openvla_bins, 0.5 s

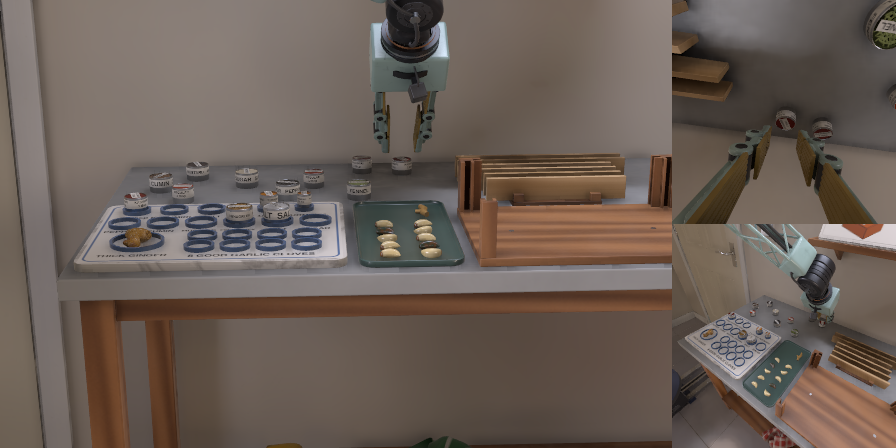R 113 -150 1874, 0 55 84, -100 2 -1, 42. Camera 472, -1 -96 -29

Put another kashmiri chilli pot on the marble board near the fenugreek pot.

129 142 132 128 128 128 61
